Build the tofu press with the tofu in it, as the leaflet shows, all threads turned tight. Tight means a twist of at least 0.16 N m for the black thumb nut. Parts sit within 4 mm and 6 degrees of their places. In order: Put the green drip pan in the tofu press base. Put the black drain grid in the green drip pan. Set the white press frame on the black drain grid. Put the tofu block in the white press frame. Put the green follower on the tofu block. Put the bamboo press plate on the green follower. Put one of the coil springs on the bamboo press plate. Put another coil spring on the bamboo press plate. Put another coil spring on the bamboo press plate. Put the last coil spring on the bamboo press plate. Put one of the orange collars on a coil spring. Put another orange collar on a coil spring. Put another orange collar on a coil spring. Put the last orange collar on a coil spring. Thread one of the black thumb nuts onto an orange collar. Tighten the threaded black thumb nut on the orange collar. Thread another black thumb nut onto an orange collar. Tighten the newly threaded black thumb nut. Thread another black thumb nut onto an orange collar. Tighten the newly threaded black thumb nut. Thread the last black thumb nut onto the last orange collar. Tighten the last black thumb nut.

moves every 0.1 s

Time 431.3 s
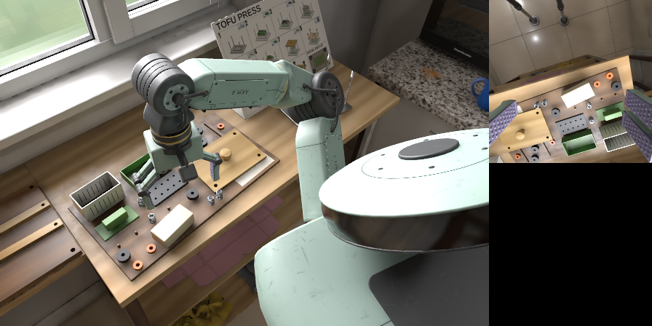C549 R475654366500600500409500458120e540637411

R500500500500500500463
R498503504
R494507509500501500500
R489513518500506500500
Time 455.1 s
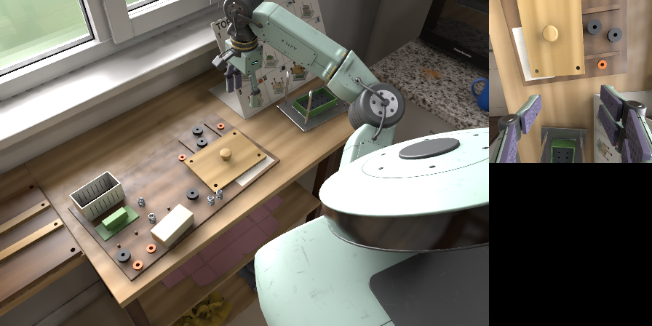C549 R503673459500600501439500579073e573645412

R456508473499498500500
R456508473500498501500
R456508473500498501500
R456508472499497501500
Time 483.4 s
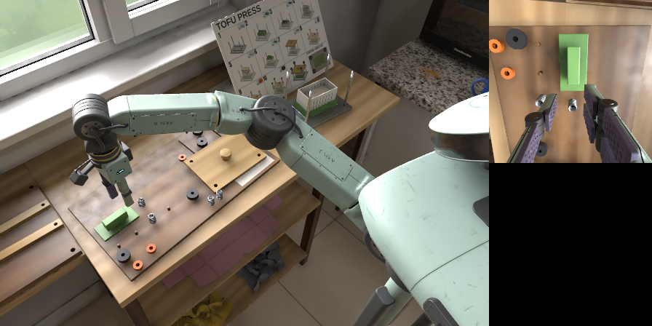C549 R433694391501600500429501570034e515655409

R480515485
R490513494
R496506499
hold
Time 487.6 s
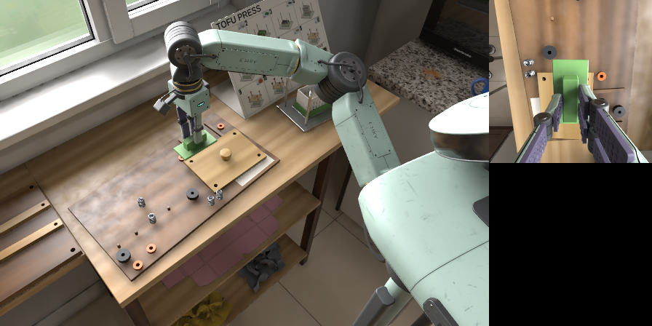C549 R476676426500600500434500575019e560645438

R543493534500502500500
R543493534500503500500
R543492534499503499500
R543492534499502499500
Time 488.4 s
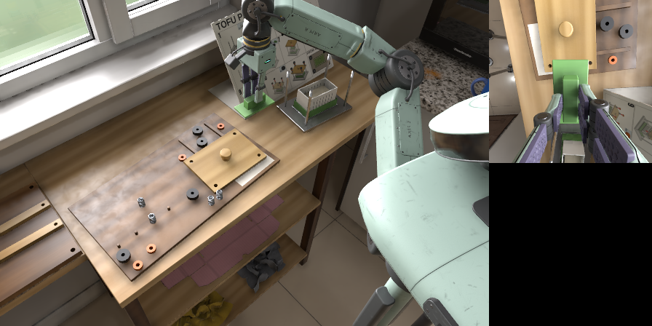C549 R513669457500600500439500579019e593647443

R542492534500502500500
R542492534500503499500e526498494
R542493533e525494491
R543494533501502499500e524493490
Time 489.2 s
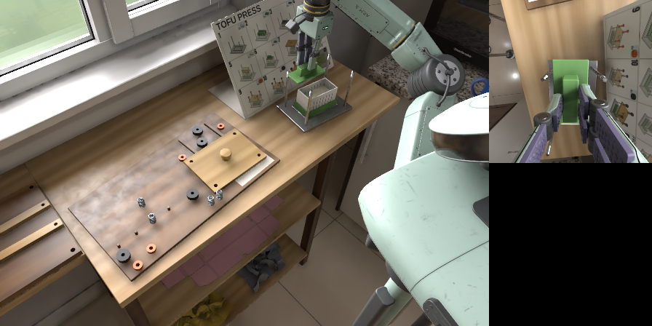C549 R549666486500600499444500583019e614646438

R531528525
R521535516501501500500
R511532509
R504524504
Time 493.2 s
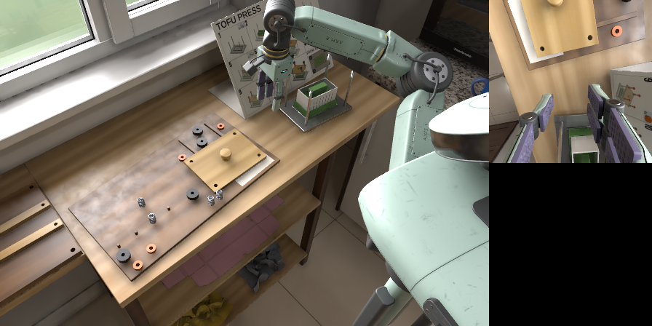C549 R519680459497600503450496586043e606646440

R462517467501502501500e473509511
R462516468501502502500e472507509
R461516468
R464516469500501502500e469508507
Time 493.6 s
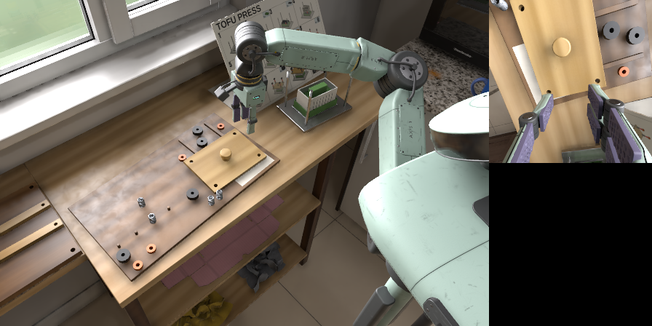C549 R505687447496600505452494587043e593648444

R468517472500501502500e469514508
R478517482501501501500e478513506
R487516490
R494510496
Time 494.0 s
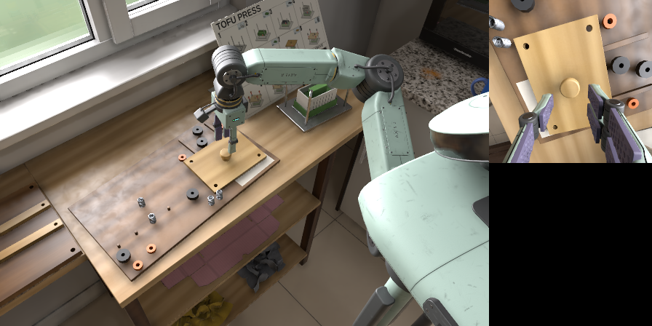C549 R493694436495600506453492588043e582652446

hold
hold
hold
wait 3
R501501500
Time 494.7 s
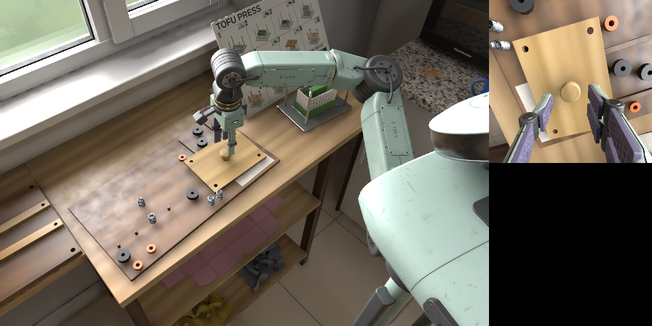C549 R492696436495600506453492588043e582653446

hold
hold
hold
R499505501
R499510501
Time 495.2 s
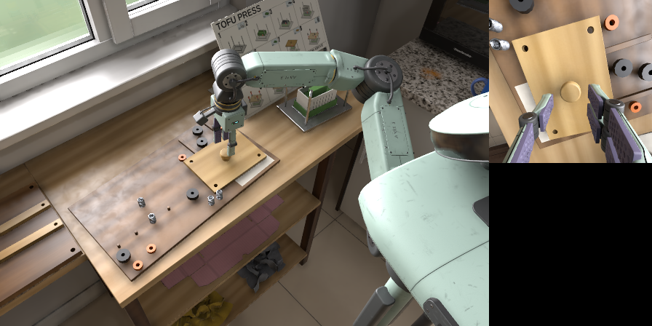C549 R492697436495600506453492588043e583653447

R499515501
R499517501
R499515501
R500511500
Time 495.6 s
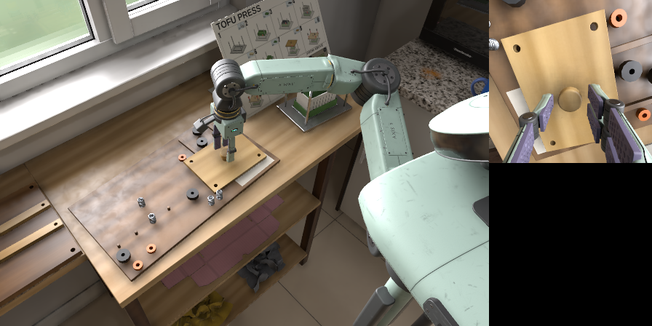C549 R491704436495600506453492588043e583656448

R500506500
hold
hold
R500499500500500500479
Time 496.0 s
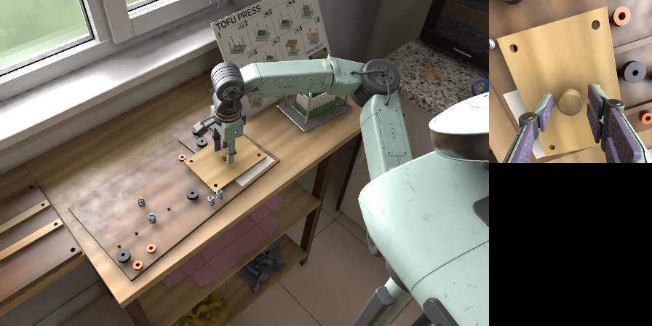C549 R491705436495600506453492588043e583657448

hold
R500500500
hold
hold
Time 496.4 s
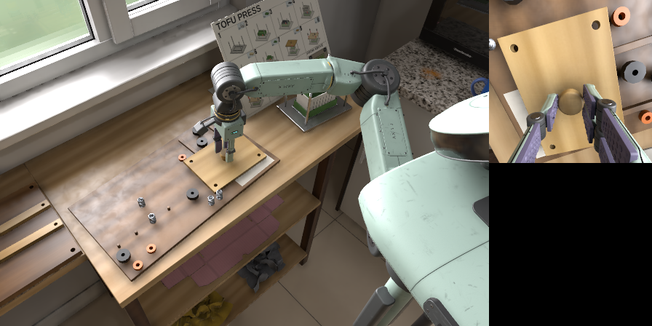C549 R491705436495600506453492588031e583657448

hold
hold
hold
hold
hold
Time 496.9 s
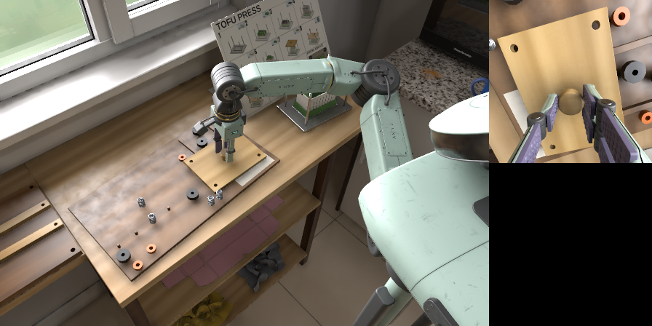C549 R491705436495600506453492588030e583657448

R500493499
R501483499
R502470498
R504460499
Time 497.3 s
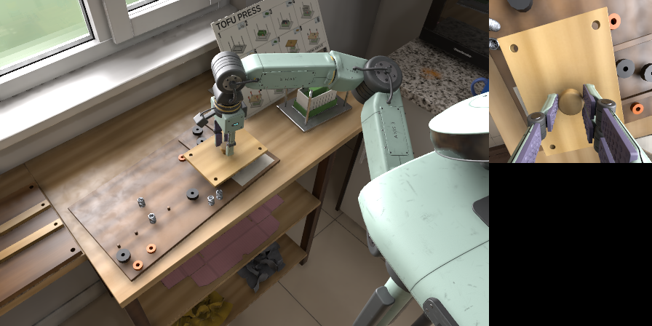C549 R492698436495600506453492588030e583654447

R508455502
R513453507
R521458515
R527464521500501500500
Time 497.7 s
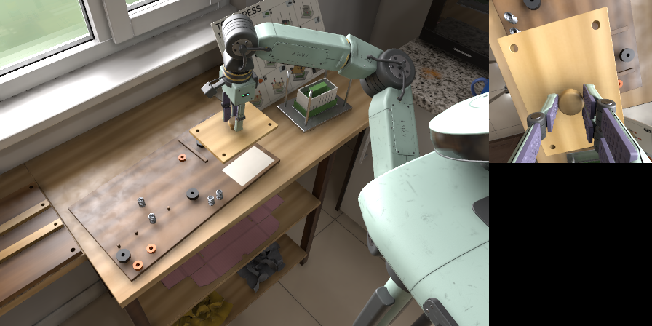C549 R498678439495600506453492588030e587646443

R532472526499502499500
R536478530499503498500
R538484533499503499500
R537489533499503499500
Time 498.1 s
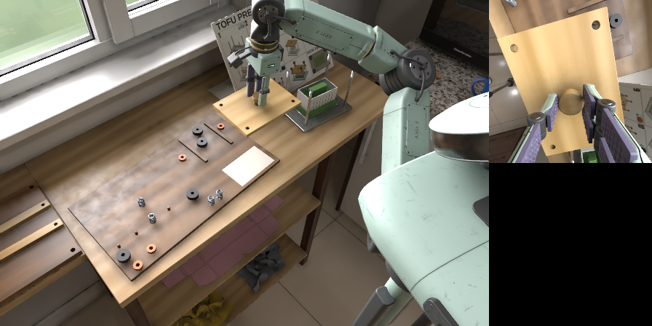C549 R515668454496600504457494590030e597645442

R539492534499503498500
R539494535499504498500
R538495535499504499500
R538496534499503499500
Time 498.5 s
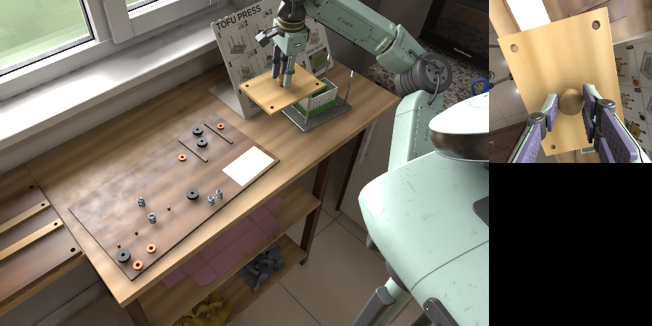C549 R532665469498600502461497592030e607647441

R539496535499503499500e517498493
R539496534499503498500e514492491
R539495535500503498500e511490491
R538496535500503499500e508491492
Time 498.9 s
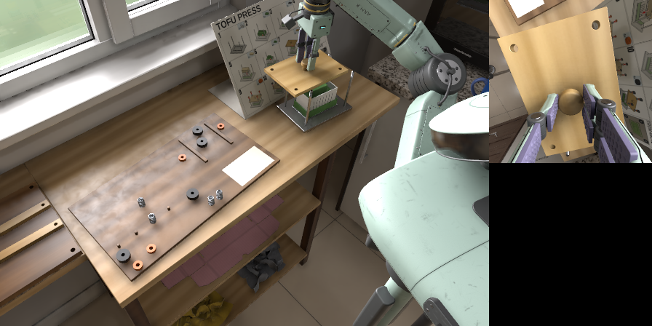C549 R549663485500600500466499594030e613645438

R535502532500503499500e507498496
R530508526500502499500e506504500
R519514517e507507501
R509516508
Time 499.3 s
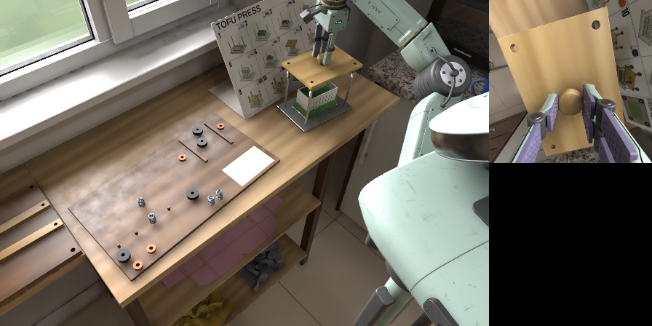C549 R560667494500600500468500595030e616646437

R502510503
hold
hold
hold
R500500499
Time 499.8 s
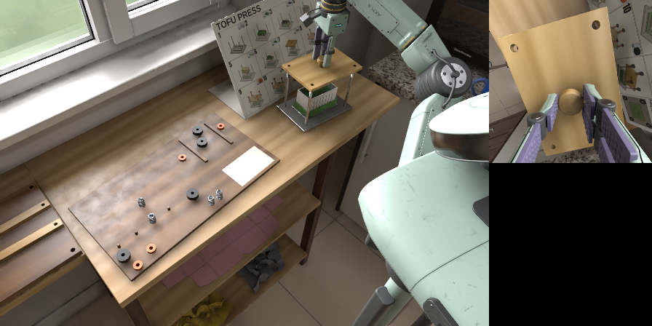C549 R560669495500600500468500595030e618647437

R500502499
R500504499501500500500
R500505499
R499505499
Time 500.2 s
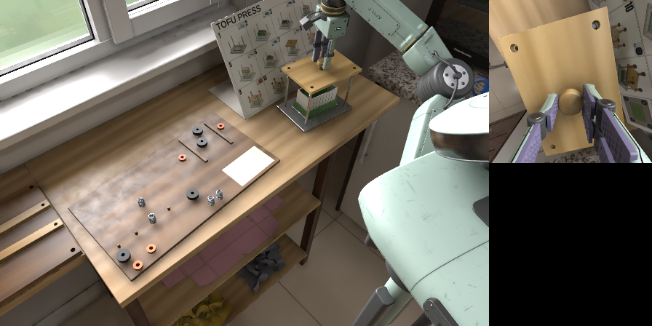C549 R560671495500600501468499595030e619648437

R499504500
R500505500
R500505500
R500505500
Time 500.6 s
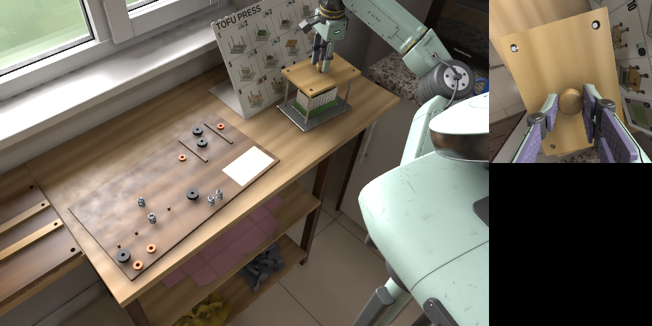C549 R560674495500600501468499595030e620649438

R500505500
R501505500
R501505500
R500505500
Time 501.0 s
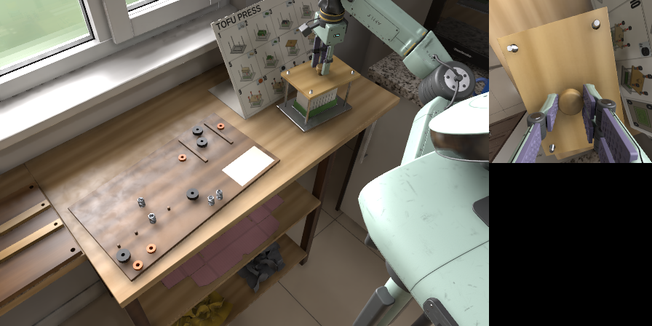C549 R560676495500600501468499595030e621650438

R500505500
R500505500
R500505500
R500505499
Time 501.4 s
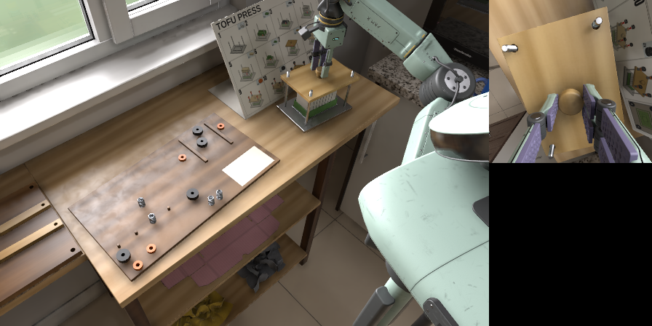C549 R560679495500600501468499595030e622651438

R500505499
R500504500
R500504500
R500505500
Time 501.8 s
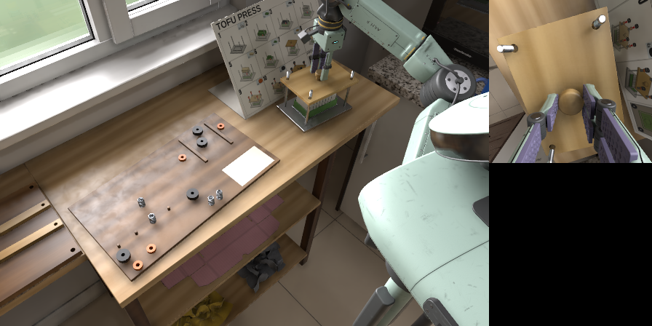C549 R560681495500600501468499595030e623653438

R500505500
R500505500
R500505500
R500505500
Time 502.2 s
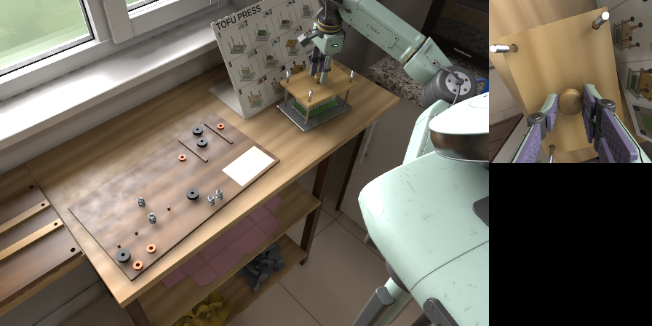C549 R560684495500600501468499595030e623654438

R500505500
R500504500
R500502500
hold
hold
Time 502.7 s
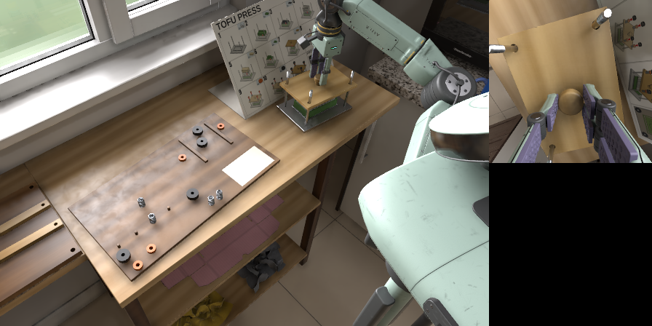C549 R560685495500600501468499595030e624655438

R500501500500500500513
hold
hold
hold
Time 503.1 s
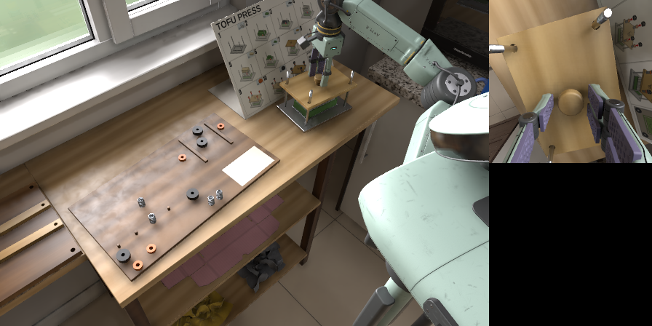C549 R560686495500600501468499595043e624655438

hold
hold
R500496499
R499488499
R496479495500500500483
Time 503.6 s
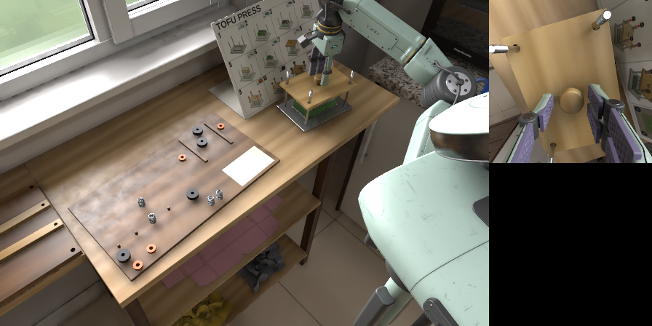C549 R560683495500600501468499595043e623654438

R490471488
R482472478
R474480469
R470490463
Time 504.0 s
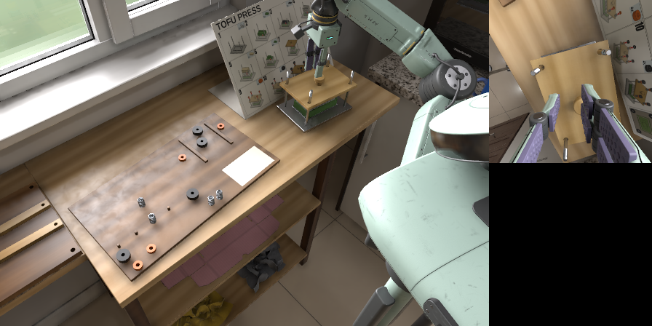C549 R552672485500600501468499595026e620647437

R468499460499501500500
R467505460
R467508461
R467510461499501500500
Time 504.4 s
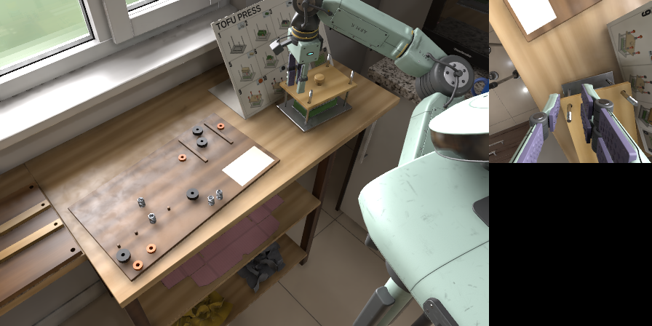C549 R538674468501600501469499595026e617645437

R467510461
R468510461
R467510459499501501500e481501507
R468510461e478506511
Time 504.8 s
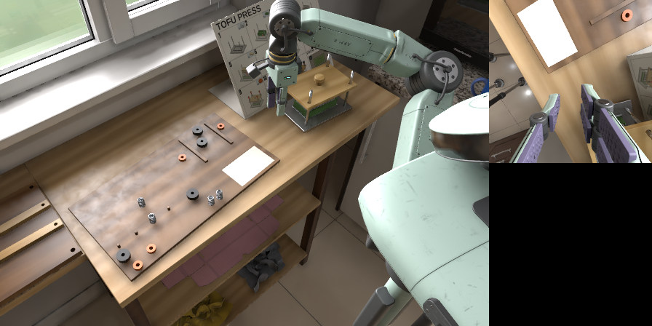C549 R524678450501600501470500595026e609643438

R467510461499501501500e475503509
R467510461e471505509
R468510461500501500500e467509511
R467511460
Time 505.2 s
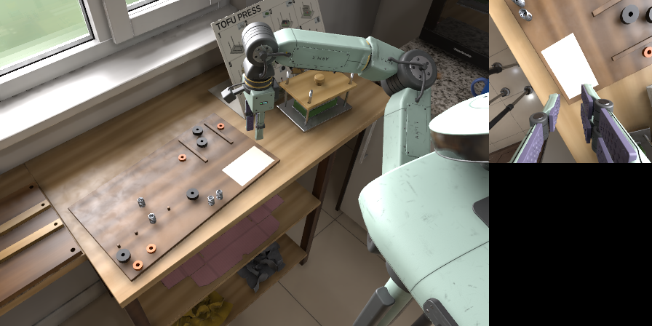C549 R510682432501600501471500596026e596646442

R467510461499501501500
R468511460499501501500e461507505
R468513461e458511505
R471519466500501500500e464506500
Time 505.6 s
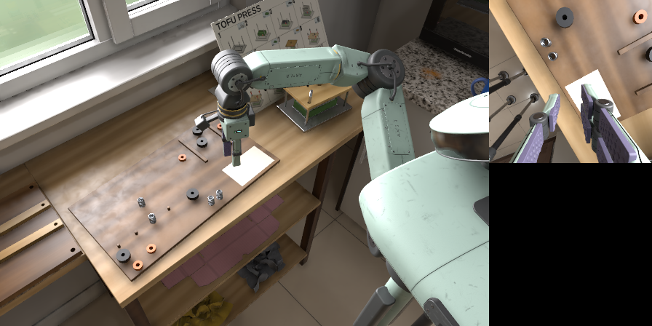C549 R496688415500600500473500596026e579647444

R476525470e470507499
R483527478e476519505
R491525490e485524508
R496518497
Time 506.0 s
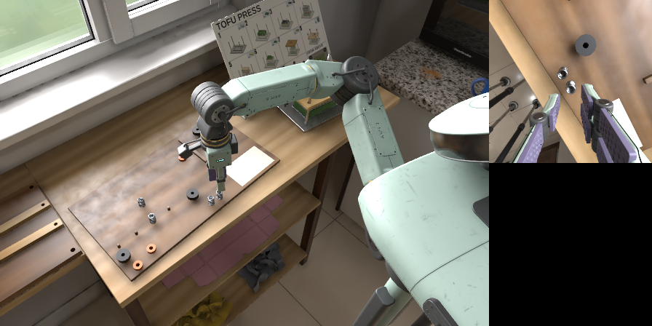C549 R489697405501600500473500596026e567654445

R499507499
hold
hold
hold
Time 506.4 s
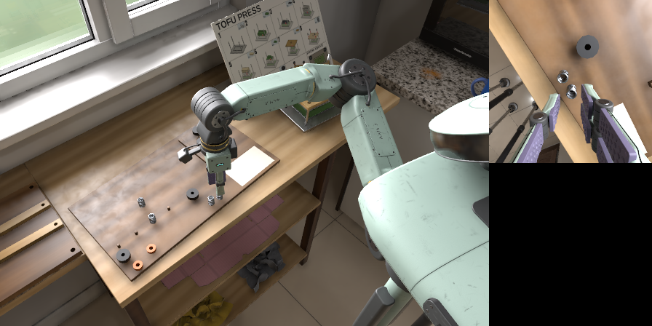C549 R488701405501600500473500596026e567655445

R500505501
R500510501
R500514501
R500516500
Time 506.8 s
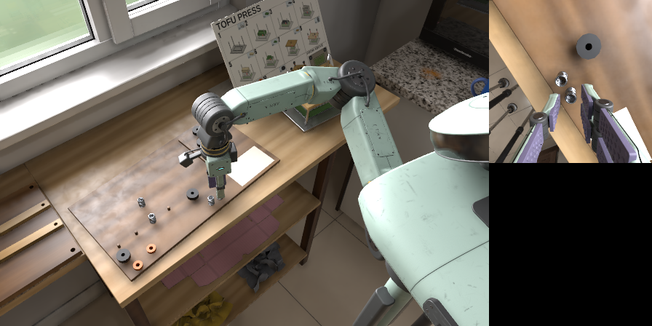C549 R488704405501600500473500596026e567656446

R500513500
R501509500
R501505500
hold
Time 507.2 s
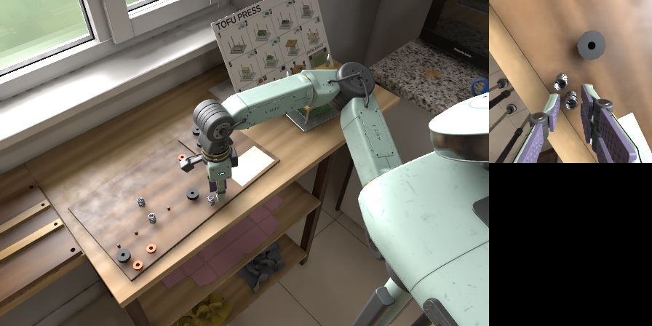C549 R488709405501600500473500596026e568658446

hold
R499500500500500501483
hold
hold
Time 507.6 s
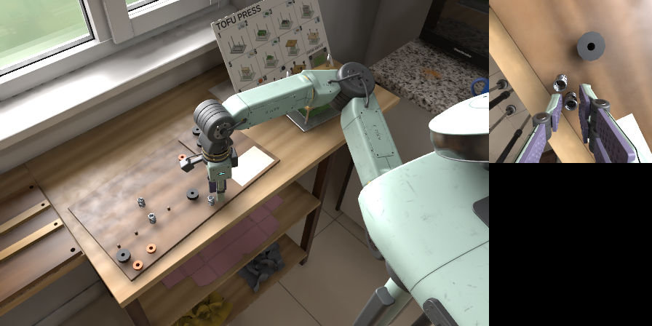C549 R488709405500600500473500596021e568658447

hold
hold
hold
R500500500500500500495
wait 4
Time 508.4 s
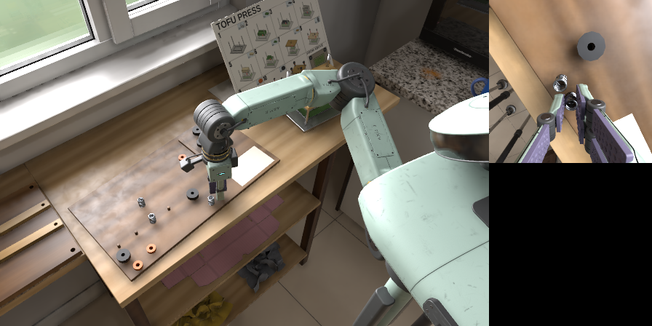C549 R488709405500600500473500596014e568658447

R500492500
R502483502
R508476509
R516473516
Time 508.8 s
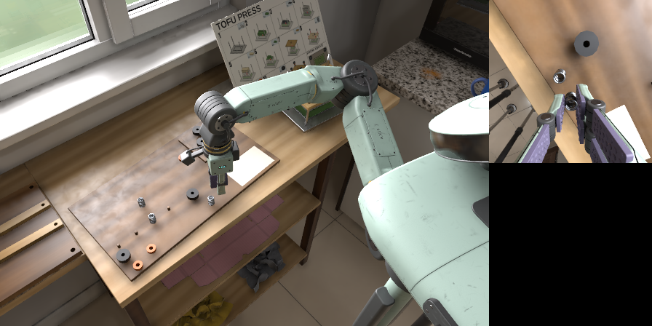C549 R489702407499600500473500596014e570656446

R524475525
R530478532
R533480536
R534481536
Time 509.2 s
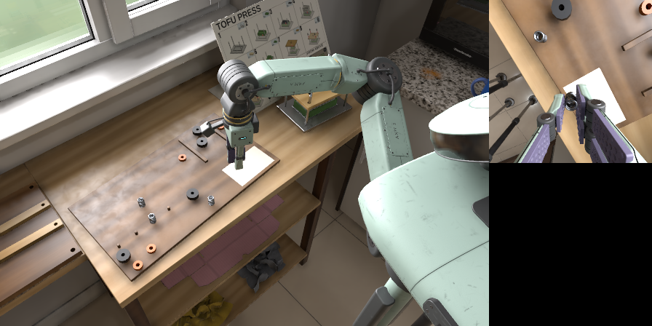C549 R502692420499600500473500596014e585655447

R533482534
R533481535500500499500
R533481535e533490491
R532481535e532488489
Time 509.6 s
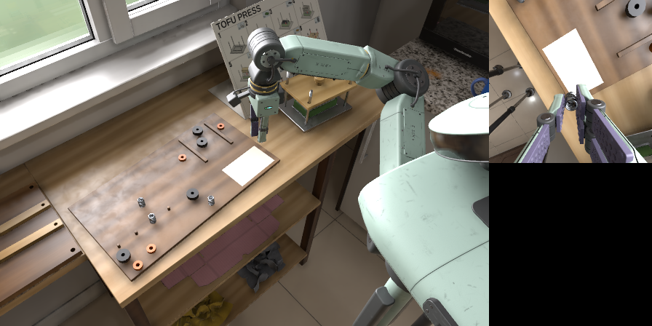C549 R514685434499600499473500596014e601654446

R532481534
R533481536e527491489
R533482535e525485485
R533481534
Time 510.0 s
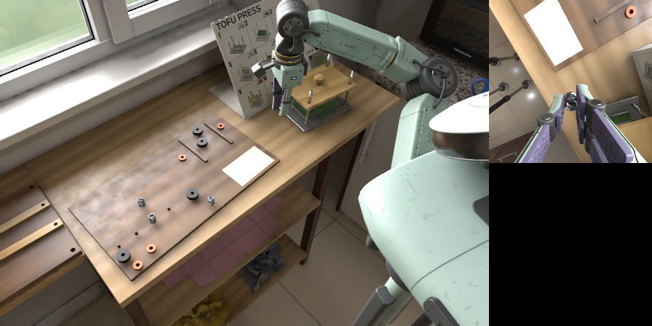C549 R529676449499600499473501596014e613650441

R532481535
R533481536
R530483532e510490490
R527486528e509485488
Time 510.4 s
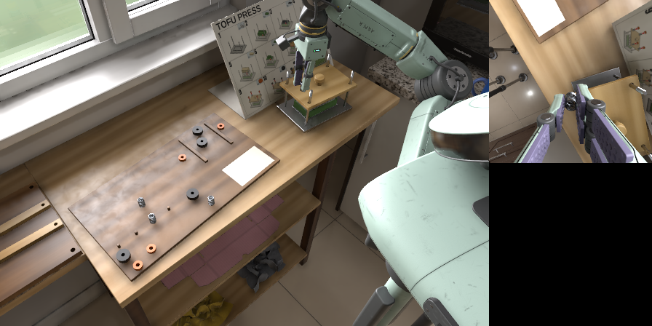C549 R545667467499600499473501596014e619648437

R520496520e507493493
R512505513
R505506507
R501503502
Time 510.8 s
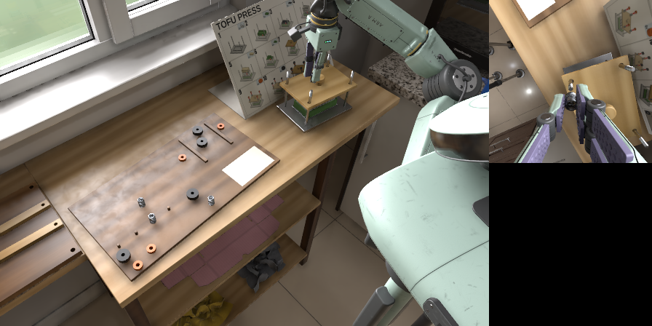C549 R551667473500600500473500596014e622647435

hold
hold
R500505500
R500510499
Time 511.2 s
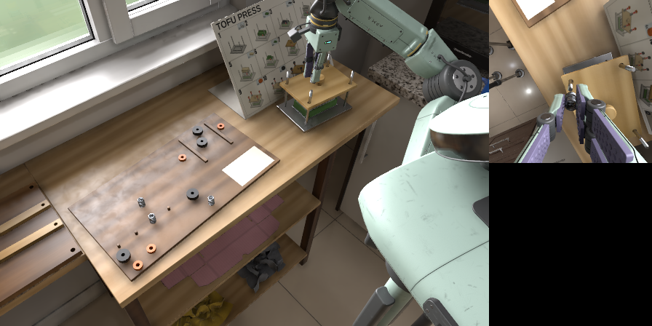C549 R551667473500600500473500596014e622647436

R500515499
R499519500
R499522500
R500523500
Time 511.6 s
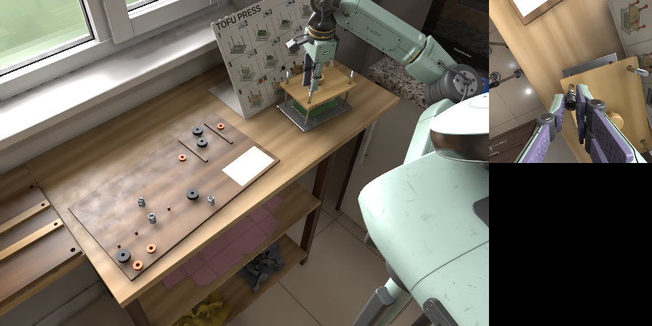C549 R550676473500600500473500596014e625651436

R500521499
R500518500
R500514500
R500509500
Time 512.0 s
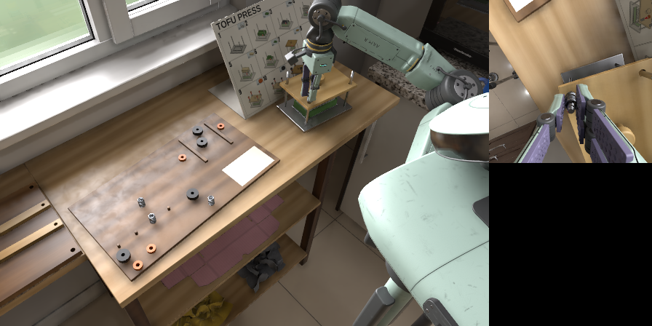C549 R550684473500600500473500596014e627656437

R500504500
hold
hold
hold
